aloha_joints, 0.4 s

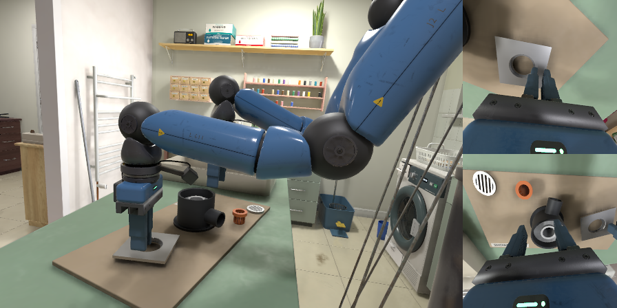R joints -26 16 98 0 -112 26, 482 -19 990, 2 1 -100, 0 100 1, 55. L joints -2 21 77 0 -98 10, 562 198 915, -1 0 -100, -14 99 0, 12. Torso joints 795. Base. Camera 311 608 1180, 21 -96 -18, -97 -22 7
[-0.037, 0.365, 1.339, -0.001, -1.711, 0.181, 0.13, -0.455, 0.278, 1.704, -0.002, -1.958, 0.456, 0.58, 0.795, 0.000, 0.000, 0.000]

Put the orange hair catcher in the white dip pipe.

[-0.036, 0.367, 1.334, -0.001, -1.708, 0.180, 0.13, -0.466, 0.093, 1.813, 0.004, -1.905, 0.469, 0.58, 0.795, 0.000, 0.000, 0.000]
